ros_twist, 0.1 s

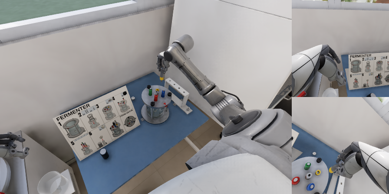R 634 -511 1098, 0 -1 -100, 100 -5 0, 14, tips 16 33 134, 26 63 135, 6 65 135, -11 46 60. L 538 203 1123, 12 -56 -82, -98 -20 0, 18, tips 16 -27 122, 18 -75 123, 7 -47 80, -11 -43 71. Base. Head -34 48. Camera 121 -44 1618, 55 -37 -75, -56 -83 0

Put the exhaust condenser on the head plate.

right_twist: {linear: {x: -0.035, y: 0.090, z: -0.072}, angular: {x: -0.06, y: 0.05, z: 0.30}}
right_gripper: {position: 0.000}
right_thumb: {thumb_x: 0.000, thumb_y: 0.000, thumb_z: 0.000}
right_index: {index_x: 0.000, index_y: 0.000, index_z: 0.000}
right_middle: {middle_x: 0.000, middle_y: 0.000, middle_z: 0.000}
right_ring: {ring_x: 0.000, ring_y: 0.000, ring_z: 0.000}
left_twist: {linear: {x: 0.000, y: 0.000, z: 0.000}, angular: {x: 0.00, y: 0.00, z: 0.00}}
left_gripper: {position: 0.017}
left_thumb: {thumb_x: 0.000, thumb_y: 0.000, thumb_z: 0.000}
left_index: {index_x: 0.000, index_y: 0.000, index_z: 0.000}
left_middle: {middle_x: 0.000, middle_y: 0.000, middle_z: 0.000}
left_ring: {ring_x: 0.000, ring_y: 0.000, ring_z: 0.000}
cmd_vel: {linear: {x: 0.000, y: 0.000}, angular: {z: 0.00}}
head: {pan: 0.00, tilt: 0.00}
